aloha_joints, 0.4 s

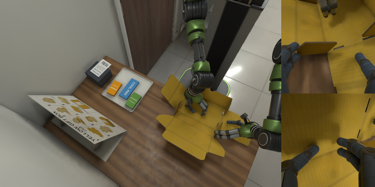R joints -35 14 65 -17 -77 -52, 494 85 31, 15 47 -87, -13 88 45, 35, tips 0 -27 145, 12 25 147, -12 25 147. L joints 18 25 43 14 -104 -58, 516 233 50, 12 -73 -68, -87 25 -42, 110, tips 0 64 146, 12 -64 147, -12 -64 146. Torso joints 835. Base. Camera 930 103 979, -34 -32 -88, -55 83 -9
[0.319, 0.438, 0.751, 0.237, -1.811, -1.020, 0.87, 0.000, 0.064, 0.146, 0.012, -0.064, 0.147, -0.012, -0.064, 0.146, -0.616, 0.241, 1.129, -0.297, -1.336, -0.909, 0.28, 0.000, -0.027, 0.145, 0.012, 0.025, 0.147, -0.012, 0.025, 0.147, 0.835, 0.000, 0.000, 0.000]

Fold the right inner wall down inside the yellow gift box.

[0.337, 0.310, 0.954, 0.235, -1.915, -0.976, 0.98, 0.000, 0.071, 0.145, 0.012, -0.071, 0.147, -0.012, -0.071, 0.147, -0.609, 0.246, 1.099, -0.292, -1.308, -0.911, 0.44, 0.000, -0.047, 0.148, 0.012, 0.025, 0.147, -0.012, 0.025, 0.147, 0.835, 0.000, 0.000, 0.000]
